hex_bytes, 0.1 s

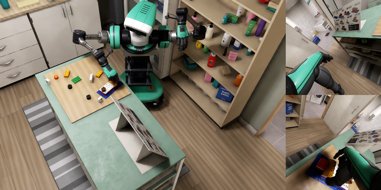R -200 1340 1226, -3 100 1, 79 3 -62, 46, tips 13 4 124, 14 86 125, 6 44 63, -10 42 57, -22 41 51. L 270 1134 1387, 0 100 -1, -6 1 100, 96, tips 15 12 123, 21 -106 124, 4 -106 125, -13 -107 122, -28 -104 102. Base. Camera 1412, 1 78 63, 100 -1 0

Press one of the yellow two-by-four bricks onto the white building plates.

7FE8027988008008006ED8008008008027F48018008008008007E28097F380A7F6800800800800800800000800800800800800800800800800800800800800800800800800800
